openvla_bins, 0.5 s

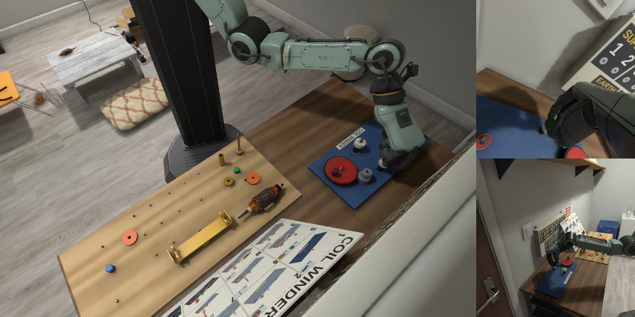R 401 -4 687, 6 58 81, 37 75 -56, 6, tips 19 42 148, 32 69 150, 8 65 149, -13 51 67. Base. Camera 673, -5 -54 -84

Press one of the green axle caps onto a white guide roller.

128 127 127 128 128 128 27 128 120 129 129 135 129 128 134 129 128 128 128 128 128 128
